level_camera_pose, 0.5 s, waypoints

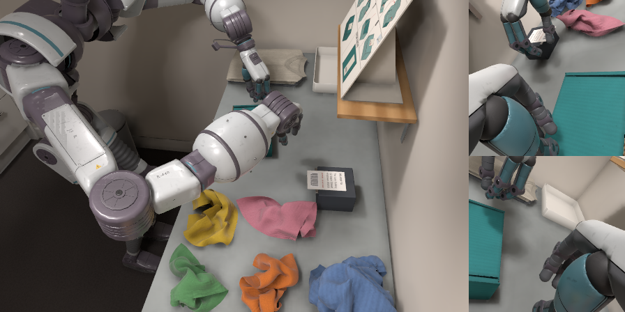R 118 783 855, 5 99 11, 45 -12 88, 30, tips 22 33 153, 30 83 154, 6 83 154. L 24 776 1070, -3 100 5, -63 -5 77, 6, tips 21 -42 153, 30 -68 155, 6 -69 155. Base. Camera 1728, -5 71 70, 100 7 0
R529696464505599511545488588030t500500500i500500500m500500500 L506694517497600505437495577006t500500500i500500500m500500500 B500500500

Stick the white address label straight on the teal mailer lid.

R529693455503600505576494565030 L509693528496600508453491588000t500492500i500504500m500504500
